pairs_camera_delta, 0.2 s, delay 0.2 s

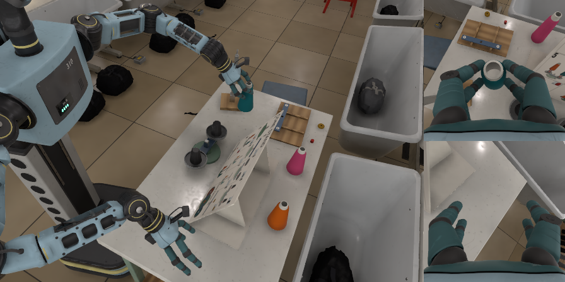R -63 303 816, 59 66 46, 19 45 -88, 106, tips 18 -61 131, 19 61 131, -19 61 131, -19 -61 131. L 141 -205 1174, 64 55 54, -10 75 -65, 26, tips 19 20 131, 19 -22 131, -19 -26 131, -19 25 131. Base. Camera 942, 3 -67 -74

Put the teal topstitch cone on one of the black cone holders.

R: position x=+0 y=+0 z=+0 index index_x=+0 index_y=+0 index_z=+0 middle middle_x=+0 middle_y=+0 middle_z=+0 | L: position x=-71 y=+48 z=-73 rotation rx=-0.3 ry=+6.7 rz=+10.7 grip=-15 thumb thumb_x=+0 thumb_y=-12 thumb_z=-4 index index_x=+0 index_y=+19 index_z=-6 middle middle_x=+0 middle_y=+20 middle_z=-6 ring ring_x=+0 ring_y=-19 ring_z=-6 | base forward=+0 left=+0 turn_left=+0.0
